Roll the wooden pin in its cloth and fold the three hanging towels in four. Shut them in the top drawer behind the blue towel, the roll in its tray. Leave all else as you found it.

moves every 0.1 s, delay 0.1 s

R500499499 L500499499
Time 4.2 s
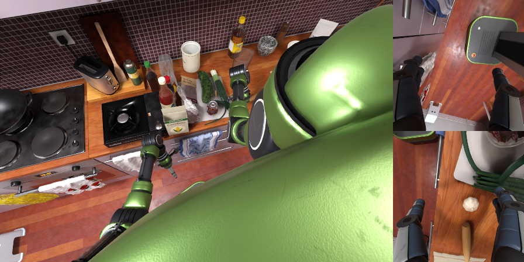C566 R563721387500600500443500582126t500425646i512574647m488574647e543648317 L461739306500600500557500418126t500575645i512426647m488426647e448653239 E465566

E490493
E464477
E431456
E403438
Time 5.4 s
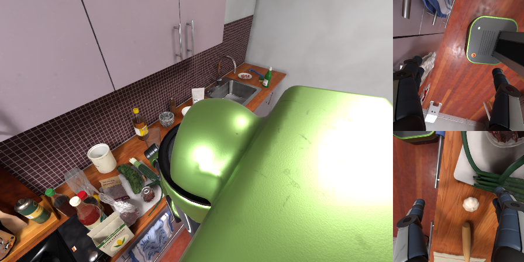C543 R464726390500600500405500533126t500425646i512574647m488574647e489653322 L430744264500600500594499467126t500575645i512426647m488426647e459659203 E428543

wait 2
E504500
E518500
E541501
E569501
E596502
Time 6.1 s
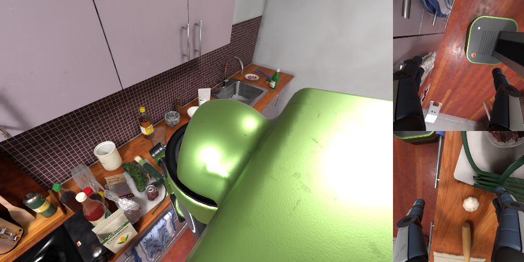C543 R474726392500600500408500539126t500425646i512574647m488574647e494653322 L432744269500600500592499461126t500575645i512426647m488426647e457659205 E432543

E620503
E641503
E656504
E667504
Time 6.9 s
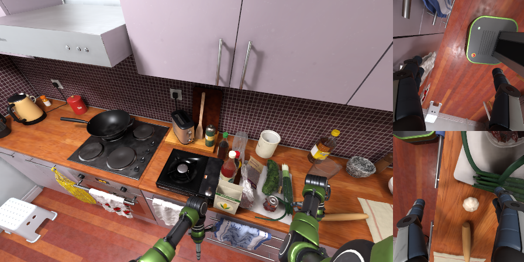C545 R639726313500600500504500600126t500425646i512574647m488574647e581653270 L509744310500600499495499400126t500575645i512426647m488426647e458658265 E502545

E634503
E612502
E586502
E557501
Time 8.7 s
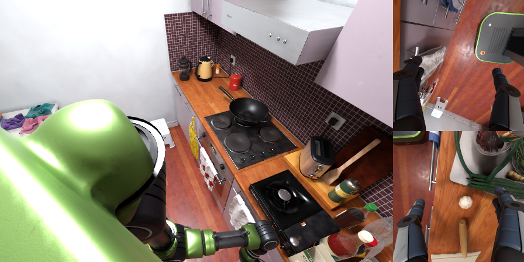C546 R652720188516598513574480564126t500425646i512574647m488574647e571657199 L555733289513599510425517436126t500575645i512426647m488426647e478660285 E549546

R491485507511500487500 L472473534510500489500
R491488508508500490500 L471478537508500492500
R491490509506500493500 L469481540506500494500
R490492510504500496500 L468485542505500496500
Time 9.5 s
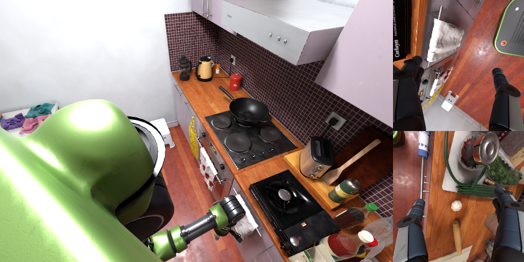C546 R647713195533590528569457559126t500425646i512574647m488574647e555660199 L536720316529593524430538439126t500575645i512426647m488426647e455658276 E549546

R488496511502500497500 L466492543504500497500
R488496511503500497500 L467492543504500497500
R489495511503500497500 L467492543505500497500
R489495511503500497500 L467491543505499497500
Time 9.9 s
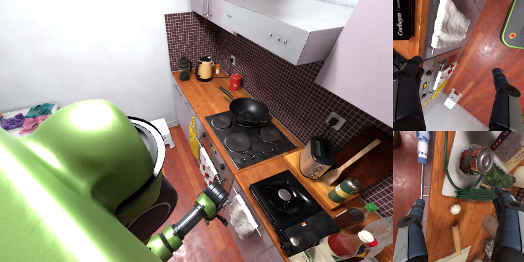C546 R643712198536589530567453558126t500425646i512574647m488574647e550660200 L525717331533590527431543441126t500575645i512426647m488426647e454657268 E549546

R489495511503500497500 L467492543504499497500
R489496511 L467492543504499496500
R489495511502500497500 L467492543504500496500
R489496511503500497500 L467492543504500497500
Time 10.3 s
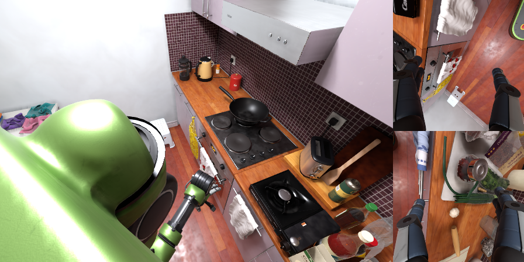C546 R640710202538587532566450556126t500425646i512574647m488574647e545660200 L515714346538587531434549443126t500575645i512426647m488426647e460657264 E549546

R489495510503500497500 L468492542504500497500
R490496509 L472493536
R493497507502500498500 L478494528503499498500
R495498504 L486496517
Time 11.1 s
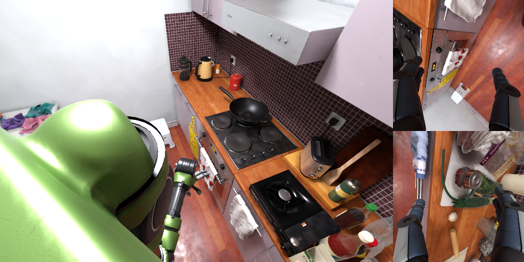C546 R636709207542584536564445554126t500425646i512574647m488574647e538660201 L503711362541584536437555445126t500575645i512426647m488426647e469659269 E549546

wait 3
R499499499
hold
hold
E492503
E470509
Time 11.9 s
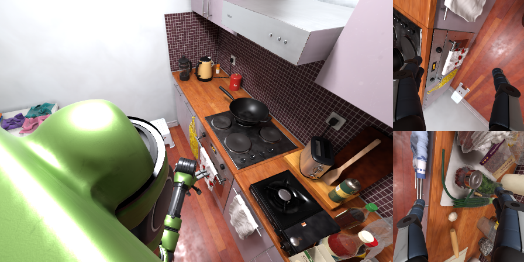C546 R636708206542584536564445554126t500425646i512574647m488574647e538660201 L503711362541584536437555445126t500575645i512426647m488426647e469659269 E549546

E437519
E405528
E381535
E373538
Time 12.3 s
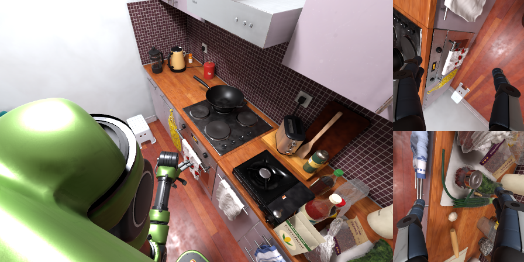C549 R639707237533584544550445567126t500425646i512574647m488574647e545659211 L475710361533584544450555433126t500575645i512426647m488426647e462658262 E536550

E380536
E403529
E437518
hold
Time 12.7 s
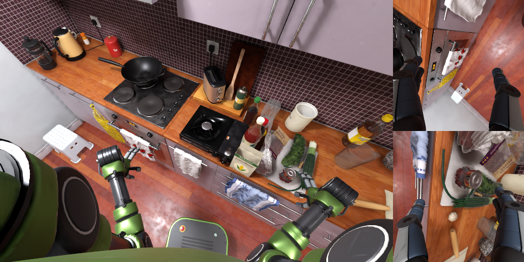C558 R619705308507584554511445583126t500425646i512574647m488574647e551657238 L416708334506584554490555417126t500575645i512426647m488426647e454656242 E506558

hold
hold
hold
hold
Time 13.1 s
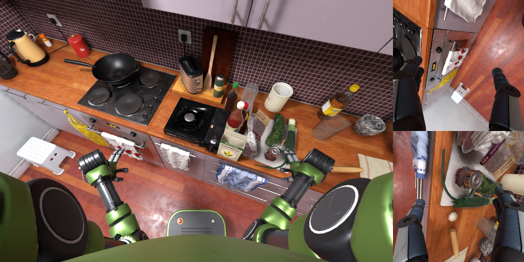C560 R611705322501584555501445584126t500425646i512574647m488574647e551657244 L406708324500584555499555416126t500575645i512426647m488426647e454656237 E500560

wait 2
B499495493
B497484478
B493470462
B491460448
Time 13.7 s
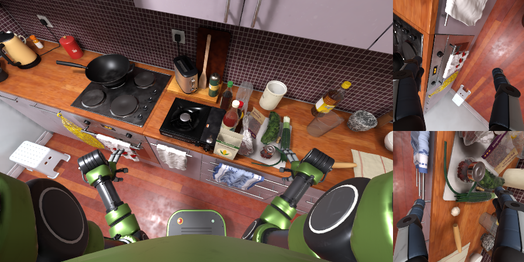C560 R612704321502584555501445584126t500425646i512574647m488574647e552657245 L407709324501584554500554416126t500575645i512426647m488426647e456655236 E500560

R508503498500500501500 B489453439
B488450435
B488452437
B490459445
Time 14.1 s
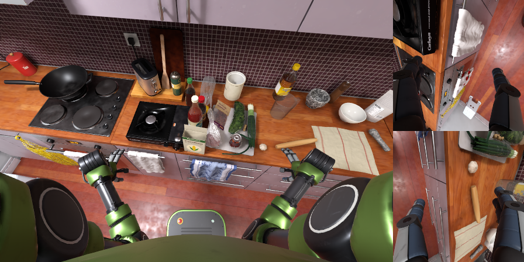C560 R610706321501584554501446584126t500425646i512574647m488574647e546657245 L405707324500584554499554416126t500575645i512426647m488426647e450655235 E500560

B492468457
R493496499 B495480473
B498492489
B500495499
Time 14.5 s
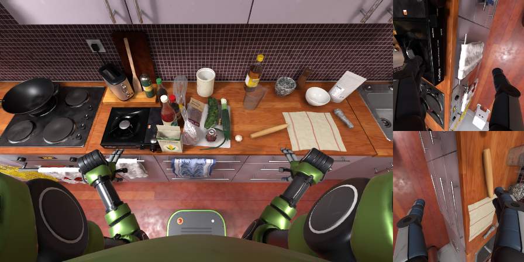C560 R609705322500584555501445584126t500425646i512574647m488574647e547657245 L404707325500584555499555416126t500575645i512426647m488426647e451656238 E500560

B500489501
B500480501
B500472500
B500463500
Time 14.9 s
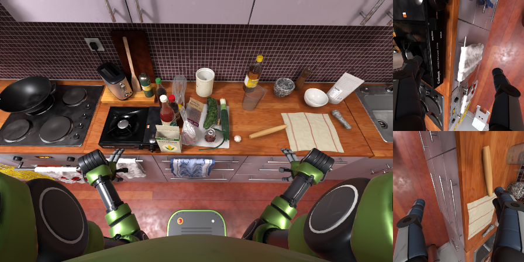C560 R612704321502584554501446584126t500425646i512574647m488574647e553657244 L408709324501584554500554416126t500575645i512426647m488426647e456655237 E500560

B500456500
B500451500
B500447500
B500443501
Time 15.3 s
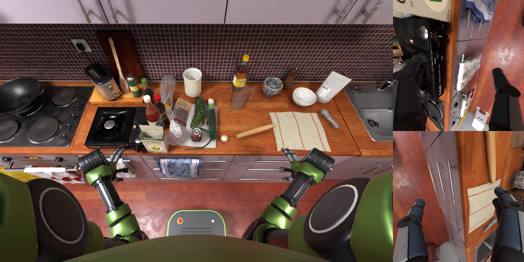C560 R611705322501584555501445584126t500425646i512574647m488574647e547657245 L406708324500584555499555416126t500575645i512426647m488426647e451655237 E500560

B500440501
B500438501
B500437500
B500436500
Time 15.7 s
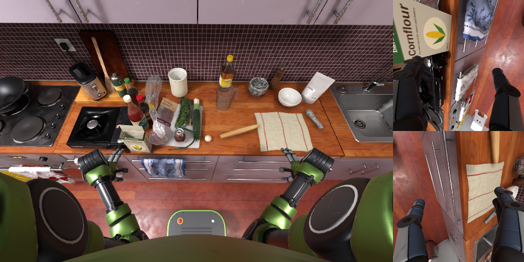C560 R611705322501584554501446584126t500425646i512574647m488574647e548657244 L406708324501584555499555416126t500575645i512426647m488426647e451656237 E500560

B500437500
B500439501
B500442501
B500446500
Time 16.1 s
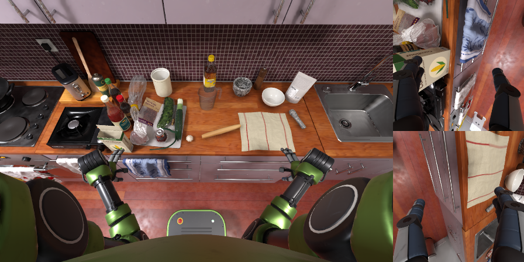C560 R610705322501584554501446584126t500425646i512574647m488574647e547657244 L405708324500584555499555416126t500575645i512426647m488426647e450656237 E500560

B500452500
B500457500
B500463501
B500471500
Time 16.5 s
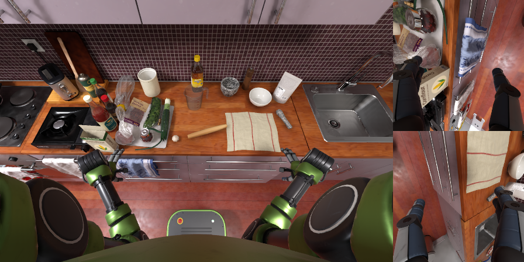C560 R610705322501584554501446584126t500425646i512574647m488574647e547657244 L405708324500584555499555416126t500575645i512426647m488426647e451656237 E500560

B500479500
B500486500
B501493500
B502494500
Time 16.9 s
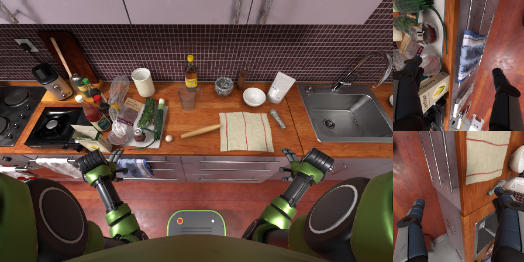C560 R610705322501584554501446584126t500425646i512574647m488574647e549657244 L405708324500584555499555416126t500575645i512426647m488426647e452656237 E500560

B503487500
B506476500
B509466500
B511456500
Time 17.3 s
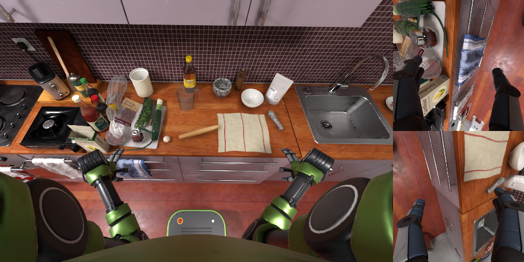C560 R613704322502584555501445584126t500425646i512574647m488574647e554657245 L408708325501584555500555416126t500575645i512426647m488426647e457656238 E500560

B512449500
B514444500
B515441499
B515440499
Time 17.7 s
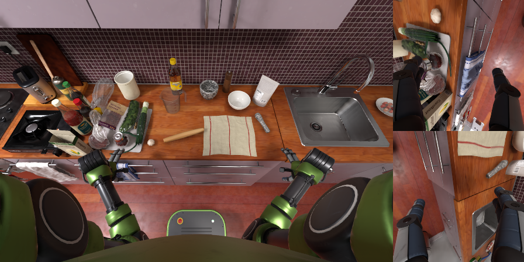C560 R611705322501584555501445584126t500425646i512574647m488574647e547657244 L406708324500584555499555416126t500575645i512426647m488426647e450655236 E500560

B515441500
B515443500
B513446500
B512452499
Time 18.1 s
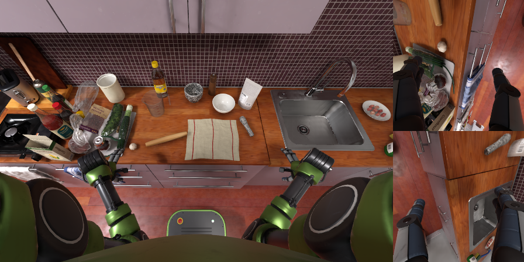C560 R611705322501584554501446584126t500425646i512574647m488574647e547657244 L406708324500584555499555416126t500575645i512426647m488426647e451656236 E500560

B510460500
B508469500
B505479500
B503490500
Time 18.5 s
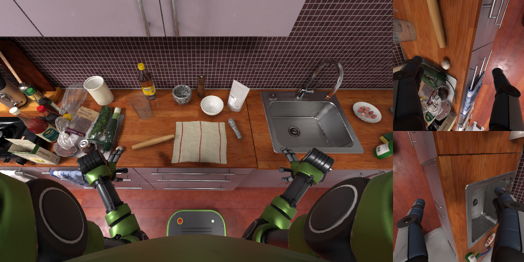C560 R609705321501584554501446584126t500425646i512574647m488574647e547657243 L404707324500584554499554416126t500575645i512426647m488426647e450655236 E500560

hold
hold
hold
hold
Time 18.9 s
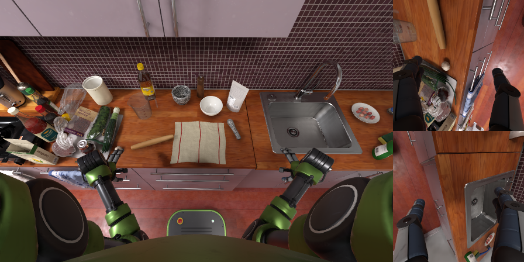C560 R611705322501584554501445584126t500425646i512574647m488574647e552657244 L406708324501584555499555416126t500575645i512426647m488426647e455656237 E500560

hold
L506499505500499500500t500495500i500505500m500505500
L510500511499497500500t500488500i500512500m500512500
L515501520498496500500t500488500i500512500m500512500
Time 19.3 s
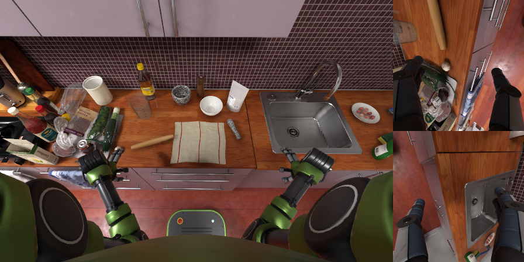C560 R611705322501584554501446584126t500425646i512574647m488574647e550657244 L406708325500584554500554416125t500572646i512430647m488430647e453656237 E500560

L520502526498494500500t500489500i500511500m500511500
L523502531498494499500t500489500i500511500m500511500
L526502532497493499500t500489500i500511500m500511500
L526502533497493499500t500489500i500511500m500511500
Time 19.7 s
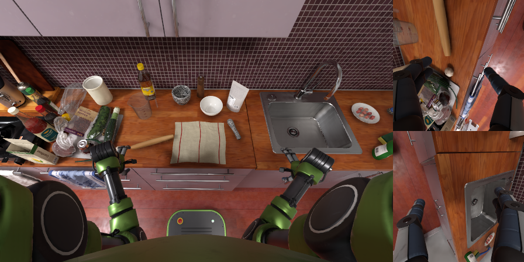C560 R611705322501584554501446584126t500425646i512574647m488574647e551657244 L413709334496585552505552415094t500556646i512445647m488445647e450656240 E500560

L527502533497493500500t500489500i500511500m500511500
L526503533498493499500t500489500i500511500m500511500
L525504533497494499500t500498500i500502500m500502500
L523507533495494498500t500487498i500510499m500510499
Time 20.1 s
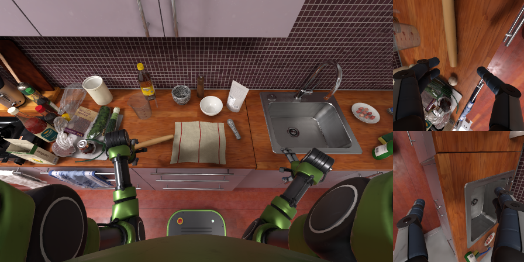C560 R611705322501584554501446584126t500425646i512574647m488574647e551657244 L422710345492587548513549414068t500543646i512458647m488458647e445657249 E500560

L522510533493494498500t500498500i500502500m500502500
L520514533490494497500t500486498i500511499m500511499
L519518533488494497500t500502500i500500501m500500501
L517520533486494496500i500499500m500499500
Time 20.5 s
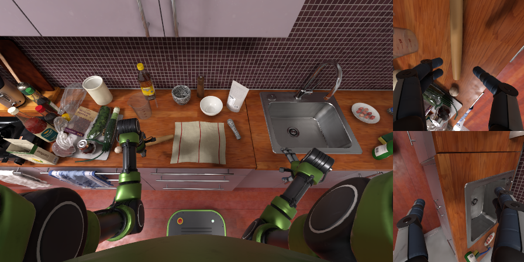C560 R611705321501584554501446584126t500425646i512574647m488574647e551657244 L430714357491591539520540411052t500534645i512465646m488465646e443656262 E500560

L515521532485495496500
L512518527487496496500
L509513520490497497500
L506508511
